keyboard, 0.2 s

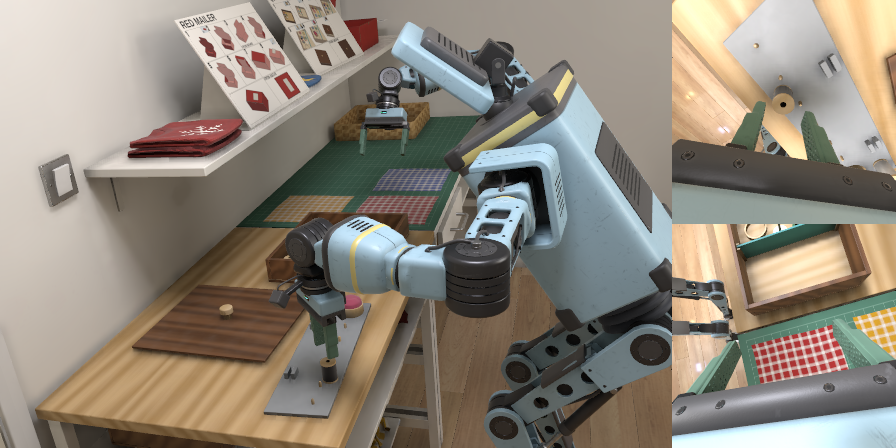R 74 536 1867, -21 83 -52, -93 0 36, 110. L -93 665 1076, 0 100 1, -44 -1 90, 44. Base. Camera 749, -4 37 93, 99 11 0

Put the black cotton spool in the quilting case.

L> a1 f20 s2
